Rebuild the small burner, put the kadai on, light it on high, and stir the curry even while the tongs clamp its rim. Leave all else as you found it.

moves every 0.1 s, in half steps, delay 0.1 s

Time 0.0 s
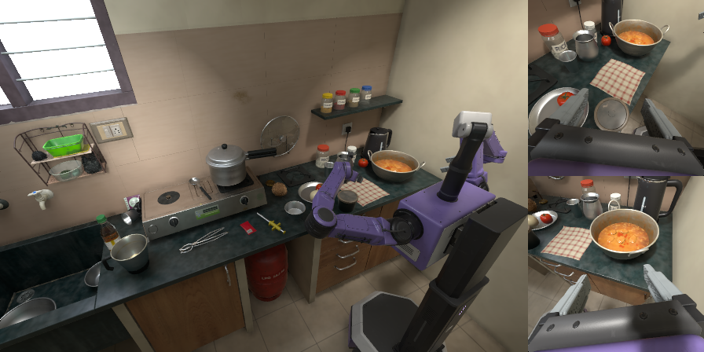C534 R742693550445559560567488574094e710610495 L606687522548560565576510436094e542657412

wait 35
R500494500 L500494500
R500482500e500482500 L500482500e500482500
R500466500e501466501 L500466500e500466500
R500452500e501450501 L500452500e500452500
R500442500e499446496 L501442499e500446500
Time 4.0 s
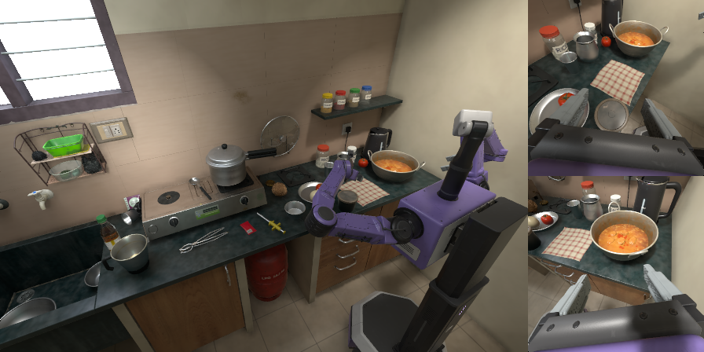C534 R742691550445559560567488574094e710607494 L606684522548560565576510436094e542655412

R500438500e496446493 L500436500e500444500
R500440500e497446494 L500440500e500446500
R501444499e499448496 L500444500e500446500
R500448500e500450500 L500450500e500448500
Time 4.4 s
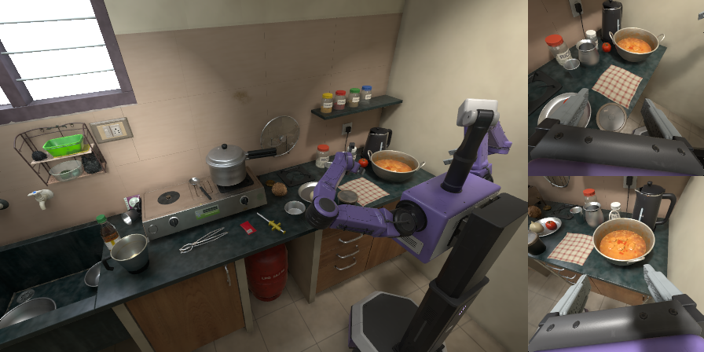C534 R742680550445559560567488574094e709598494 L606673522547559565576510436094e542645412

R500450500e500450500 L500450500e500450500
R500452500e501450501 L500452500e500450500
R500452500e501450501 L500452500e500450500
R500450500e500450500 L500450500e500450500
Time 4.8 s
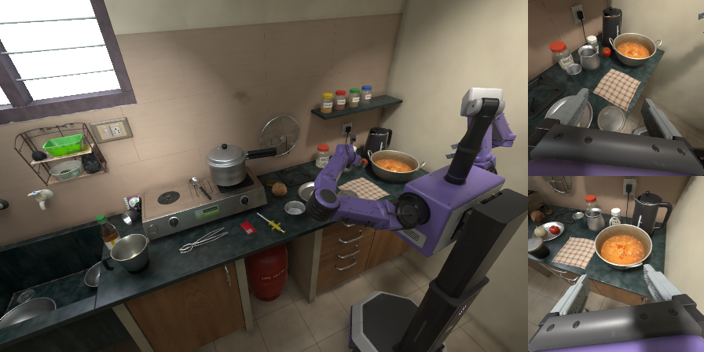C534 R742671550445559560567488574094e709589493 L606664522548560565576510436094e542636412

R500450500e500450500 L500450500e500450500
R500450500e500450500 L500450500e500450500
R500452500e501450501 L500452500e500450500
R500456500e503450506 L500456500e500452500
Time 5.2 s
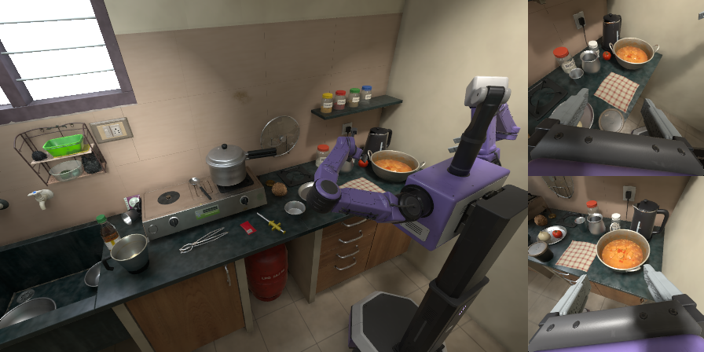C534 R742662550445559560567488574094e709580493 L606655522548560565576510436094e542627412

R500466500e506454511 L500466500e499456499
R500480500 L500480500
hold
hold
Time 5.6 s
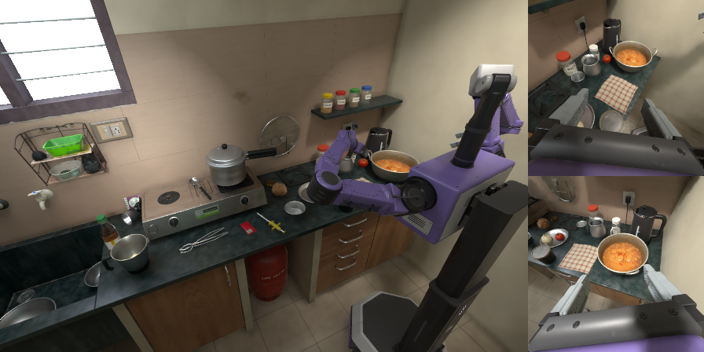C534 R742656550445559560567488574094e710572495 L606649522548560565576510436094e542620412

hold
hold
hold
hold
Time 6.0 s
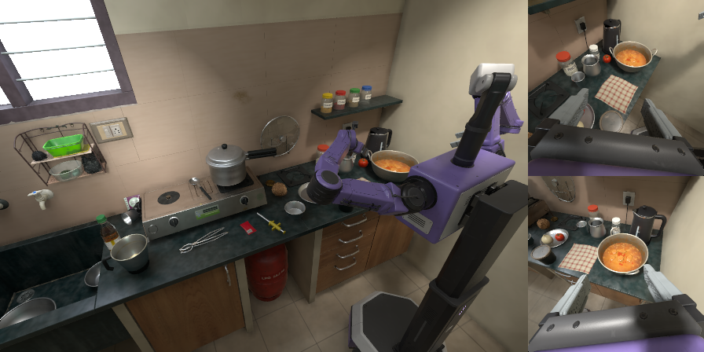C534 R742656550445559560567488574094e710572495 L606649522548560565576510436094e542620412

B503500506
B510500520
L497500500 B518501537
B526501552
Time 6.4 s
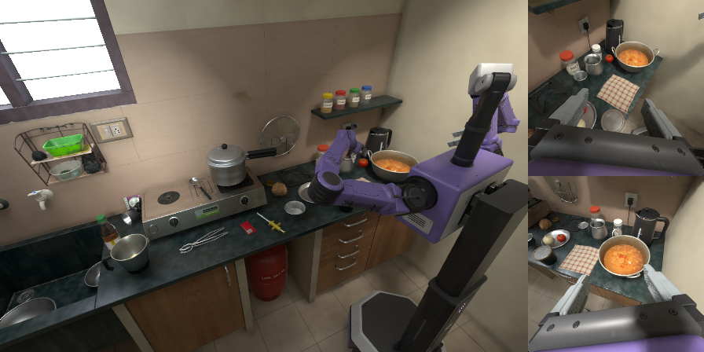C534 R737656554443558558564488576094e708572497 L602648521545560567578510438094e542620410

R490502507 B531502562
B535502570
R494500500 B537502574
L499498496 B536502572
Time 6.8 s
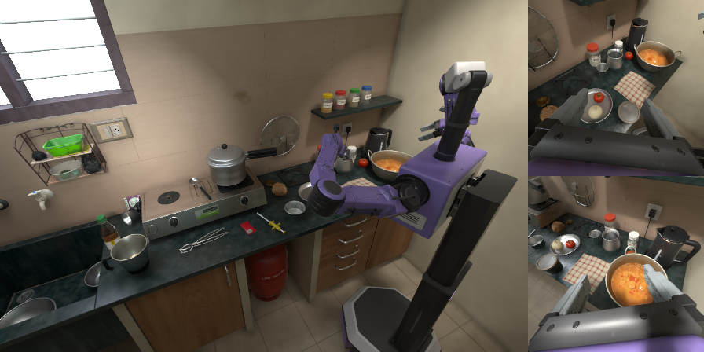C534 R705656576433559546549488586094e689572512 L578649518532560573588510454094e541620398

B533502567
L500500497 B529502558
R503498497 B523501545
B515501529
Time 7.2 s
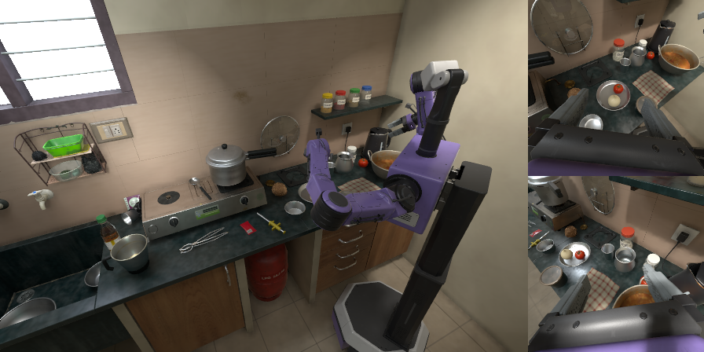C534 R670656590426559533532488594094e665572525 L556649510518560578595509471094e542620384

R507498499
R511498497 L508496500
hold
hold
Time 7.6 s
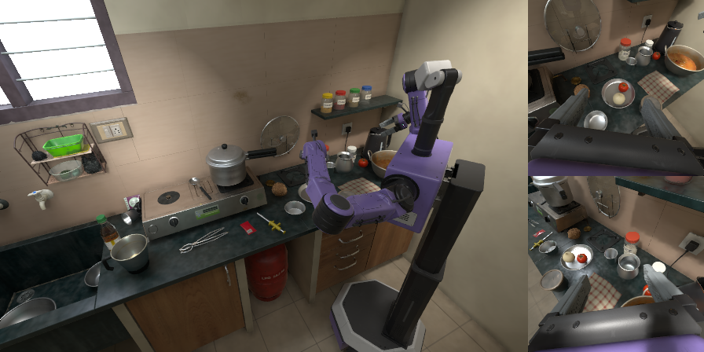C534 R664656591425559531529488595094e658572527 L553649508516560579596509474094e542620381

hold
L496502501
hold
hold
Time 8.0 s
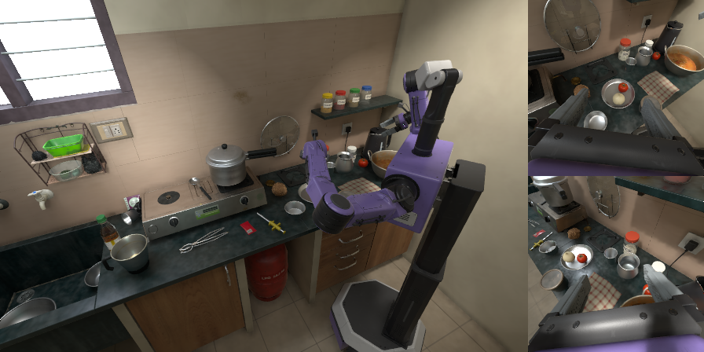C534 R664656591425559531529488595094e659572527 L553649508516560579596509474094e542620381

hold
R487492501499500499495e476506493
R466486505497502497485e453512484
R431486509496502493500e430518463
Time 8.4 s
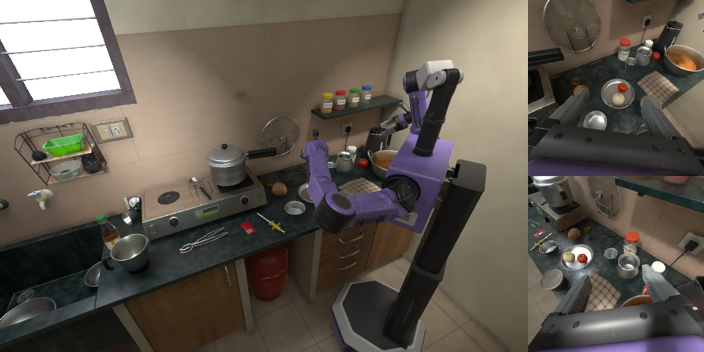C534 R664655591425559530529488595079e658572527 L553649508516560579596510474094e542620381

R409490511494504491500e430520449
R426494508e468506450
Re517490463
R493498501500500500500e555476474
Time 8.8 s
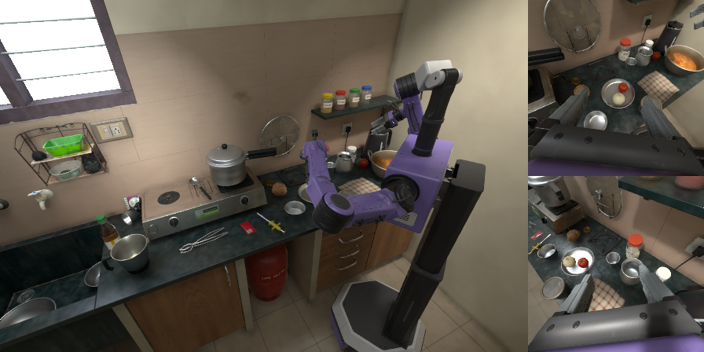C534 R650653593429563530530489595079e647575520 L552649508516560579596509474094e542620381

R499500501500500500489e557478478
R459508507497500497500e509496477
R408516512494502491490e463514474
R367526516490504487500e456516473
